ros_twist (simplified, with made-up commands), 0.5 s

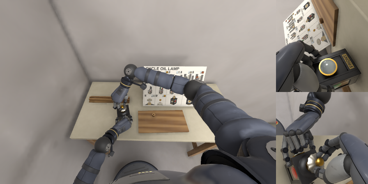R 473 -1 158, 1 0 -100, -58 81 0, 20, tips 15 30 124, 23 64 125, 6 64 124, -10 41 60, -22 41 54. L 437 3 74, 89 -3 -45, 4 100 0, 44, tips 15 -7 124, 15 -88 126, 6 -45 63, -10 -43 56, -22 -41 51. Camera 124 -17 707, 61 -14 -78, -22 -97 0

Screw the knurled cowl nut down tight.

right_twist: {linear: {x: 0.000, y: 0.001, z: 0.002}, angular: {x: 0.01, y: 0.02, z: 0.50}}
right_gripper: {position: 0.020}
right_thumb: {thumb_x: 0.000, thumb_y: 0.000, thumb_z: 0.000}
right_index: {index_x: 0.000, index_y: 0.000, index_z: 0.000}
right_middle: {middle_x: 0.001, middle_y: 0.000, middle_z: 0.002}
right_ring: {ring_x: 0.000, ring_y: 0.000, ring_z: 0.010}
right_little: {little_x: 0.001, little_y: -0.002, little_z: 0.008}
left_twist: {linear: {x: 0.000, y: 0.000, z: 0.000}, angular: {x: 0.00, y: 0.00, z: 0.00}}
left_gripper: {position: 0.029}
left_thumb: {thumb_x: 0.000, thumb_y: 0.000, thumb_z: 0.000}
left_index: {index_x: 0.000, index_y: 0.000, index_z: 0.000}
left_middle: {middle_x: 0.000, middle_y: 0.000, middle_z: 0.000}
left_ring: {ring_x: 0.000, ring_y: 0.000, ring_z: 0.000}
left_little: {little_x: 0.000, little_y: 0.000, little_z: 0.000}
